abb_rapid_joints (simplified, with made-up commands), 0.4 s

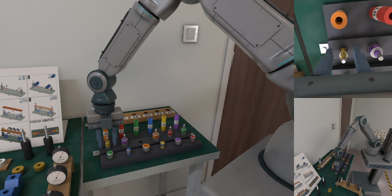R joints -24 44 10 100 -11 38 58, 509 276 32, 0 0 -100, -30 -95 0, 38. Torso joints 517. Base. Camera 12 471 392, 76 -55 -35, -59 -81 1
MoveAbsJ [-23.9,43.7,10.3,99.9,-11.5,37.6,58.0], v10, fine, tool0;
g_MoveTo 38.4;
Set_torso [517.5];
Set_base [0.0,0.0,0.0];

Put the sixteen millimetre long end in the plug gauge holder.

MoveAbsJ [-23.9,43.4,10.4,99.9,-11.4,38.0,57.9], v10, fine, tool0;
g_MoveTo 0.0;
